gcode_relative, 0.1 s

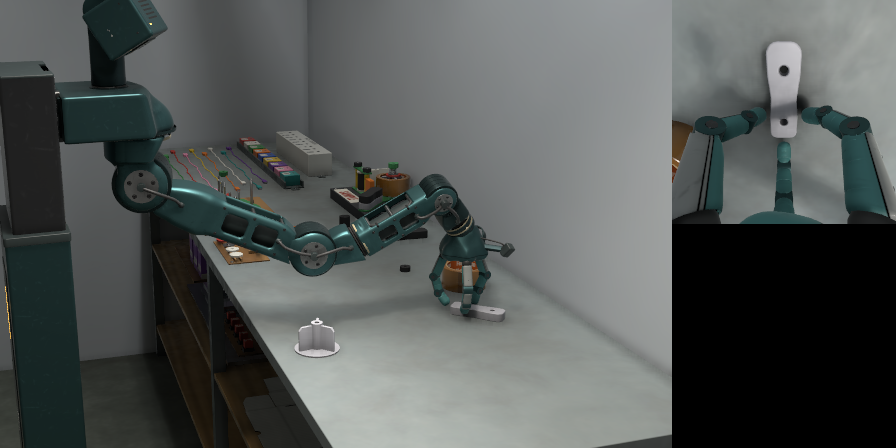R 691 -104 828, 0 0 -100, -97 -23 0, 49, tips 0 -33 153, 28 16 152, -29 17 153. Base. Camera -214 -1797 1526, 34 90 -27, 94 -35 0

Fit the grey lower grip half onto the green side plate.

G91 G1 X-0.1 Y-0.1 Z-2.3 A0.0 B0.0 C0.0 S49.1
